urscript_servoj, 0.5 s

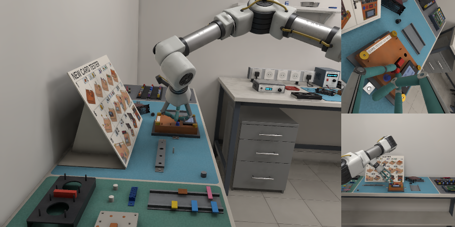R joints 117 29 -131 82 -102 94 14, 629 -360 68, 8 -71 -70, -86 -41 31, 31, tips 0 -12 200, -36 -21 140, -10 7 200. Torso joints 293. Base. Camera 486 633 398, 16 -94 -31, -98 -19 6
servoj([2.0426, 0.5108, -2.2794, 1.4226, -1.7741, 1.6424, 0.2460])
rq_move(210)
set_thumb([0.000, -0.012, 0.200])
set_index([-0.036, -0.021, 0.140])
set_middle([-0.010, 0.007, 0.200])
set_torso([0.293])
set_base([0.000, 0.000, 0.0000])

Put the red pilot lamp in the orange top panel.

servoj([2.0343, 0.5119, -2.2800, 1.4147, -1.7707, 1.6404, 0.2344])
rq_move(231)
set_thumb([0.000, -0.009, 0.199])
set_index([-0.036, -0.021, 0.141])
set_middle([-0.007, 0.003, 0.199])
set_base([0.000, 0.000, 0.0001])
